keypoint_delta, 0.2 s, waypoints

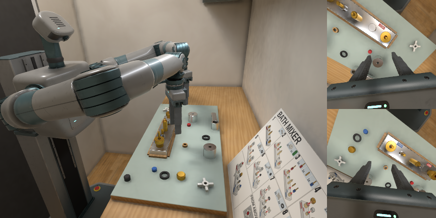R 28 403 700, -1 100 0, -20 0 98, 69. L 73 404 974, -1 100 0, -51 0 86, 69. Base. Camera 556, -2 42 91, 100 5 0

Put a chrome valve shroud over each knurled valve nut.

R549511489546500522459500477 L544522507468501462536500535 B500500500
